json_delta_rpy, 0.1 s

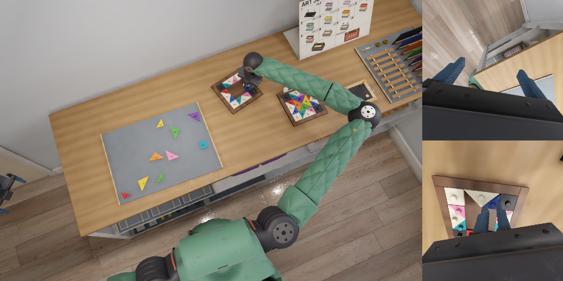R 736 -447 841, 0 0 -100, -84 -55 0, 17. L 559 631 1044, 0 0 -100, 74 -67 0, 110. Camera 102 7 2222, 30 -12 -95, -38 -92 -1

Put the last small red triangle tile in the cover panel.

{"right": {"position": {"x": -5.4, "y": 13.9, "z": 6.0}, "rotation": {"roll": 0.1, "pitch": 0.0, "yaw": 0.5}, "grip": 0.22}, "left": {"position": {"x": -0.5, "y": -0.1, "z": 0.3}}}
